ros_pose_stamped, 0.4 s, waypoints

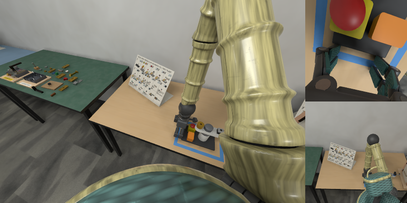R 470 -306 15, 1 1 -100, -81 59 0, 84. Base. Head -16 45. Camera 128 -23 696, 68 -19 -71, -27 -96 0
pose: {position: {x: 0.4701, y: -0.3065, z: 0.0146}, orientation: {x: -0.452, y: 0.892, z: 0.001, w: 0.008}}
gripper: {position: 0.0841}
base: {forward: 0.0000, left: 0.0000, turn_left: 0.000}
head: {pan: -0.278, tilt: 0.786}

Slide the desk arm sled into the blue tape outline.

pose: {position: {x: 0.4640, y: -0.3143, z: 0.0134}, orientation: {x: -0.449, y: 0.894, z: 0.003, w: 0.004}}
gripper: {position: 0.0838}
head: {pan: -0.276, tilt: 0.786}
